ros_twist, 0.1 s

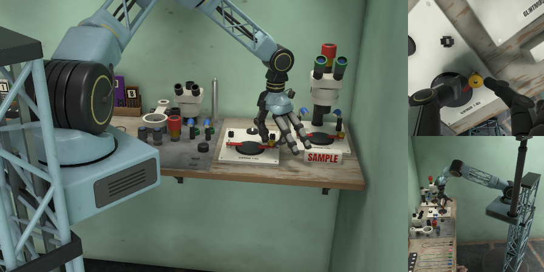R 805 93 55, 0 0 -100, -5 -100 0, 29, tips 0 -27 176, 30 124 157, 0 25 178, -30 124 157. Base. Camera -305 -753 717, 62 66 -43, 73 -69 -1

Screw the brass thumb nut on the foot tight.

twist: {linear: {x: -0.005, y: 0.003, z: 0.006}, angular: {x: 0.00, y: 0.00, z: -0.43}}
gripper: {position: 0.010}
thumb: {thumb_x: 0.000, thumb_y: 0.016, thumb_z: 0.000}
index: {index_x: 0.000, index_y: 0.000, index_z: 0.000}
middle: {middle_x: 0.000, middle_y: -0.024, middle_z: 0.000}
ring: {ring_x: 0.000, ring_y: 0.000, ring_z: 0.000}
cmd_vel: {linear: {x: 0.000, y: 0.000}, angular: {z: 0.00}}
